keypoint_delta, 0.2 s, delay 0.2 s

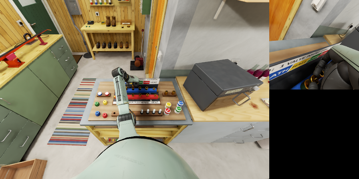R -12 679 629, 4 100 1, 88 -4 48, 7, tips 22 37 128, 24 72 131, 8 54 76, -14 51 68. Base. Head 7 49. Camera 1681, 0 75 66, 100 0 0

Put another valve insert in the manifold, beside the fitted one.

R500510500506500503494500496t503524487i505477486m500500500r500500501 B500500500 E500500
